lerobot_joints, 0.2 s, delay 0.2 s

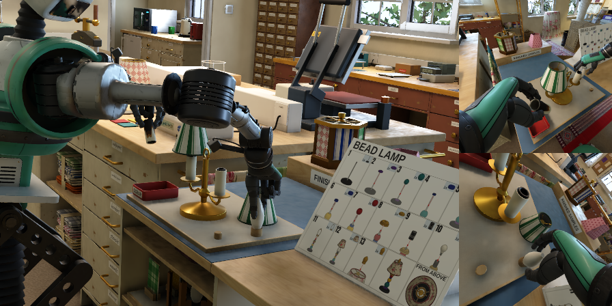R joints 105 56 -118 101 87 -33 0, 541 -188 77, 2 -7 -100, 71 70 -3, 46, tips 15 17 124, 24 77 125, 6 78 125, -10 40 66, -21 39 59. L joints 12 51 10 128 79 -76 32, 430 200 222, -11 -56 -82, -98 18 0, 22, tips 15 -29 125, 23 -65 126, 6 -66 125, -10 -42 57, -22 -41 52. Torso joints 244. Base. Camera -374 -1483 572, 52 82 -22, 85 -53 6
{"right_j1.pos": 105.5, "right_j2.pos": 55.8, "right_j3.pos": -117.8, "right_j4.pos": 100.6, "right_j5.pos": 87.1, "right_j6.pos": -33.5, "right_j7.pos": 0.1, "right_grip.pos": 48, "right_thumb_x.pos": 15.3, "right_thumb_y.pos": 16.5, "right_thumb_z.pos": 124.3, "right_index_x.pos": 23.8, "right_index_y.pos": 76.7, "right_index_z.pos": 125.3, "right_middle_x.pos": 6.1, "right_middle_y.pos": 77.8, "right_middle_z.pos": 125.0, "right_ring_x.pos": -9.5, "right_ring_y.pos": 39.9, "right_ring_z.pos": 66.0, "right_little_x.pos": -21.3, "right_little_y.pos": 38.7, "right_little_z.pos": 59.4, "left_j1.pos": 11.5, "left_j2.pos": 51.1, "left_j3.pos": 9.6, "left_j4.pos": 128.0, "left_j5.pos": 79.0, "left_j6.pos": -76.2, "left_j7.pos": 32.4, "left_grip.pos": 22, "left_thumb_x.pos": 15.2, "left_thumb_y.pos": -28.9, "left_thumb_z.pos": 124.6, "left_index_x.pos": 23.4, "left_index_y.pos": -65.1, "left_index_z.pos": 125.7, "left_middle_x.pos": 6.2, "left_middle_y.pos": -65.8, "left_middle_z.pos": 125.4, "left_ring_x.pos": -10.3, "left_ring_y.pos": -41.9, "left_ring_z.pos": 57.4, "left_little_x.pos": -21.5, "left_little_y.pos": -41.1, "left_little_z.pos": 52.0, "t1.pos": 243.7, "forward.pos": 0.0, "left.pos": 0.0, "turn_left.pos": 0.0}

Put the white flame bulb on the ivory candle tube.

{"right_j1.pos": 107.1, "right_j2.pos": 55.3, "right_j3.pos": -120.6, "right_j4.pos": 100.4, "right_j5.pos": 87.8, "right_j6.pos": -31.6, "right_j7.pos": 0.2, "right_grip.pos": 47, "right_thumb_x.pos": 14.9, "right_thumb_y.pos": 16.9, "right_thumb_z.pos": 124.3, "right_index_x.pos": 23.8, "right_index_y.pos": 76.8, "right_index_z.pos": 125.3, "right_middle_x.pos": 6.0, "right_middle_y.pos": 77.8, "right_middle_z.pos": 124.9, "right_ring_x.pos": -9.6, "right_ring_y.pos": 40.4, "right_ring_z.pos": 65.7, "right_little_x.pos": -21.0, "right_little_y.pos": 38.8, "right_little_z.pos": 58.9, "left_j1.pos": 11.9, "left_j2.pos": 51.2, "left_j3.pos": 9.8, "left_j4.pos": 128.2, "left_j5.pos": 79.3, "left_j6.pos": -76.4, "left_j7.pos": 32.7, "left_grip.pos": 7, "left_thumb_x.pos": 15.2, "left_thumb_y.pos": -35.5, "left_thumb_z.pos": 123.2, "left_index_x.pos": 23.7, "left_index_y.pos": -61.2, "left_index_z.pos": 124.4, "left_middle_x.pos": 6.1, "left_middle_y.pos": -62.5, "left_middle_z.pos": 124.3, "left_ring_x.pos": -10.5, "left_ring_y.pos": -42.1, "left_ring_z.pos": 57.3, "left_little_x.pos": -21.2, "left_little_y.pos": -41.1, "left_little_z.pos": 51.9, "t1.pos": 240.9, "forward.pos": 0.1, "left.pos": -0.1, "turn_left.pos": 0.0}
